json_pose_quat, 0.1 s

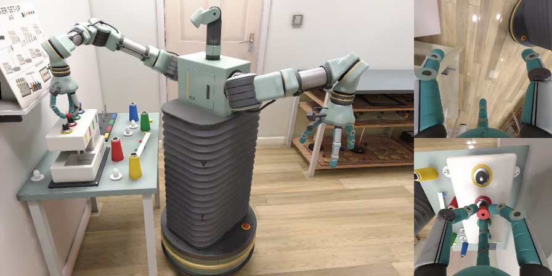R 563 -237 256, 0 0 -100, 28 -96 0, 22, tips 0 -19 147, 16 11 147, -16 10 147. L 163 587 277, 0 0 -100, 0 -100 0, 142, tips 0 82 147, 71 -41 147, -71 -41 147. Base. Camera 989 814 698, -67 -58 -46, -66 75 3
{"right": {"position": [0.563, -0.237, 0.256], "rotation": [0.002, 0.990, 0.143, 0.000], "gripper": 0.022, "thumb": [0.000, -0.019, 0.147], "index": [0.016, 0.011, 0.147], "middle": [-0.016, 0.010, 0.147]}, "left": {"position": [0.163, 0.587, 0.277], "rotation": [0.001, 1.000, 0.000, -0.001], "gripper": 0.142, "thumb": [0.000, 0.082, 0.147], "index": [0.071, -0.041, 0.147], "middle": [-0.071, -0.041, 0.147]}, "base": [0.000, 0.000, 0.000]}

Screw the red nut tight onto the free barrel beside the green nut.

{"right": {"rotation": [0.002, 0.909, 0.416, 0.000], "gripper": 0.028, "thumb": [0.000, -0.022, 0.146], "index": [0.018, 0.011, 0.146], "middle": [-0.018, 0.011, 0.146]}, "left": {"rotation": [0.000, 1.000, 0.000, -0.002]}}
